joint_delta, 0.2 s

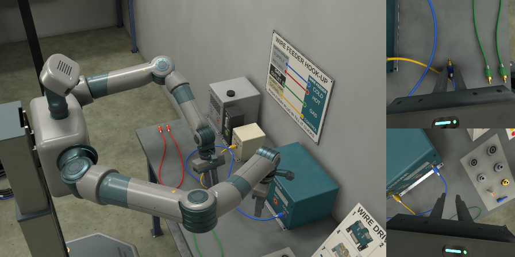R joints 106 52 -110 85 100 -84 -107, 659 -414 140, 0 0 -100, -67 -75 0, 32. L joints 100 -1 -120 87 -76 41 -1, 585 -173 16, 4 -34 -94, -99 -13 0, 18. Torso joints 666. Base. Camera 51 -1278 1364, 29 72 -63, 93 -37 0

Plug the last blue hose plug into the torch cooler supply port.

R500500500501499501501500 L521514507519513508497482 B500500500
